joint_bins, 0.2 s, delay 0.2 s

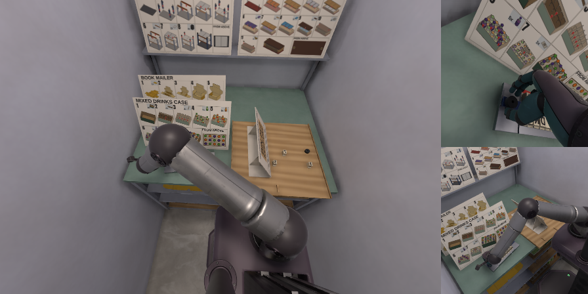R joints -62 66 4 77 112 -43 -57, 413 482 45, 4 0 -100, 99 -10 4, 33, tips 15 23 124, 24 71 126, 6 71 126, -10 41 66, -22 39 58. Torso joints 820. Base. Head 3 57. Camera 11 160 842, 54 2 -84, 5 -100 0

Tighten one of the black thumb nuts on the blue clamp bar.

129 125 117 138 57 156 170 89 128 128 128 128 128 128 128 128 128 128 128 128 128 128 128 128 128 128 128 128 128
